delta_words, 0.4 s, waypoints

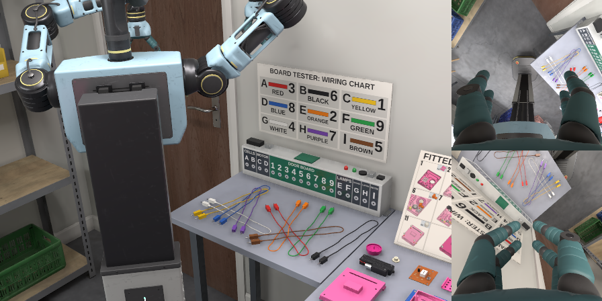R 88 363 1694, 0 100 0, -99 0 -11, 18, tips 19 -17 131, 19 17 131, -19 17 131, -19 -17 131. L -306 406 1702, 0 100 0, 99 0 11, 112, tips 19 66 131, 19 -66 131, -19 -66 131, -19 66 131. Base. Camera 936, -2 40 91, 100 5 0

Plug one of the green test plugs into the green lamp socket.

R right 4 down 143 away 49 tipaway 3 ccw 9 tipleft 8 open 1t500500500i500501499m500501499r500499499 L right 0 B500500500
